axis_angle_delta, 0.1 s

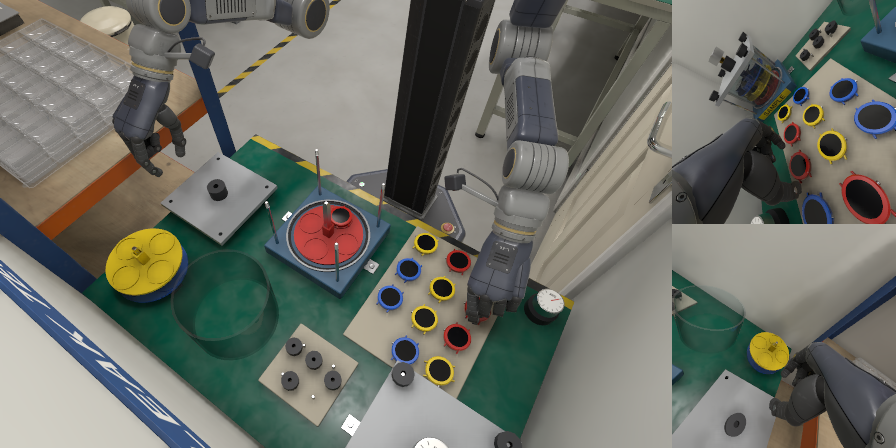R 562 -203 172, 0 9 -100, 100 0 0, 22, tips 15 21 124, 15 72 126, 7 44 74, -10 40 66, -21 39 59. L 438 352 51, -1 20 -98, -100 -7 0, 35, tips 15 -12 125, 15 -81 126, 6 -43 74, -10 -40 66, -22 -39 59. Base. Camera 783 305 691, -44 -32 -84, -56 83 -2

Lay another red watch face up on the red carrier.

right position: 0.0 0.0 0.0; gripper: 2.2; thumb: 0.0 0.0 0.0; index: 0.1 0.0 -0.1; middle: 0.0 0.0 0.0; ring: 0.0 0.0 0.0; little: 0.0 0.0 0.0
left position: 0.0 0.1 -0.5; gripper: 3.3; thumb: 0.0 -0.2 0.0; index: 0.0 0.2 0.0; middle: 0.0 0.0 0.0; ring: 0.0 0.0 -0.1; little: 0.0 0.0 0.0
base: 0.0 0.0 0.0
